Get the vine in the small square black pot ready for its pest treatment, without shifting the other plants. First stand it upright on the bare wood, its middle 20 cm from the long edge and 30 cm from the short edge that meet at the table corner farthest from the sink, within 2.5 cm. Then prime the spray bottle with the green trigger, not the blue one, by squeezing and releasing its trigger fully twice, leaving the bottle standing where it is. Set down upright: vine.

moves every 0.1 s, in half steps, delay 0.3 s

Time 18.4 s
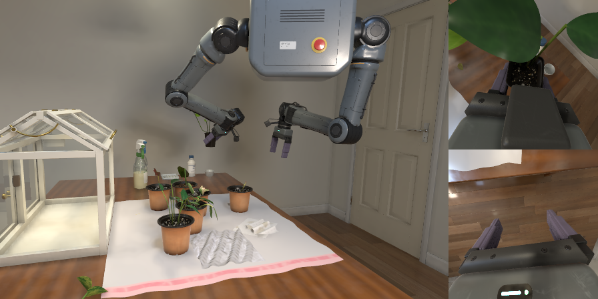C508 R568557609484599506462488592094e615520525 L480550646434564539551500586051e451487572

L494604468
L494602468
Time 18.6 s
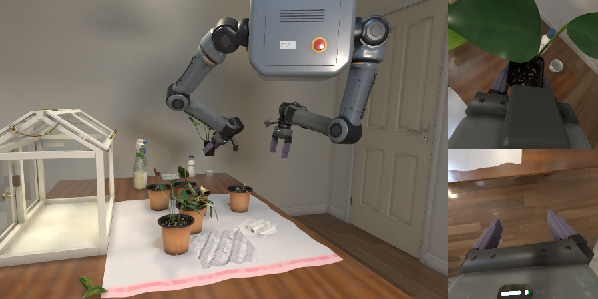C508 R569557609484599506462488592094e615520525 L480561642434564539551500586051e453491570

L496594473
L500580481
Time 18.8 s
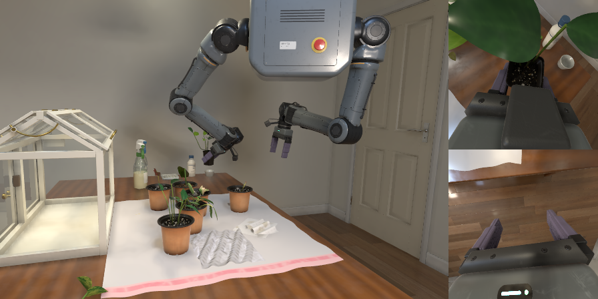C508 R569557609484599506462488592094e615520525 L479576638434564539550500586051e458498566

L499560489
L500540494
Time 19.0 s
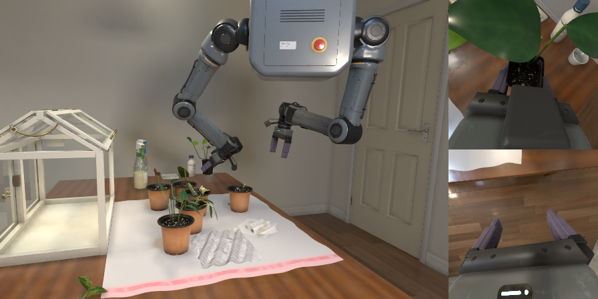C508 R568557609484599506462488592094e615520525 L478585635434564539550500586051e460500565

L499522497
L500510500
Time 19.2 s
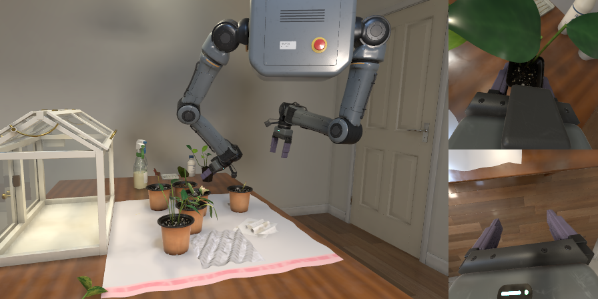C508 R569557609484599506462488592094e615520525 L478593633434564539550500586051e465504563

hold
hold
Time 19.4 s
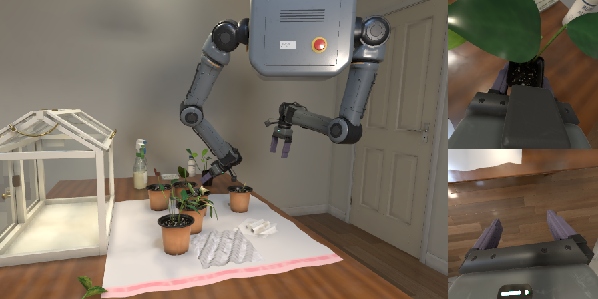C508 R569557609484599506462488592094e615520525 L478597633434564539551500586051e468507561

L501502498500500500517
hold
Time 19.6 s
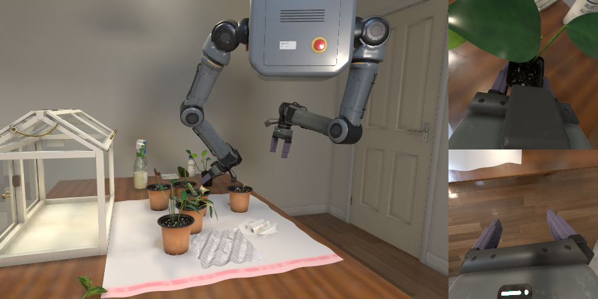C508 R568557609484599506462488592094e615520525 L478597633434564539551500586051e468507561

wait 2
L500500500
hold
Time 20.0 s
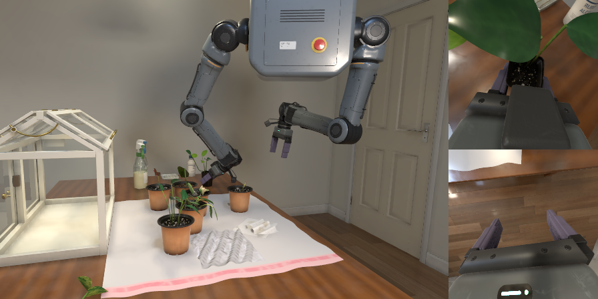C508 R568557609484599506462488592094e615520525 L478597633434564539550500586052e469507561

hold
hold
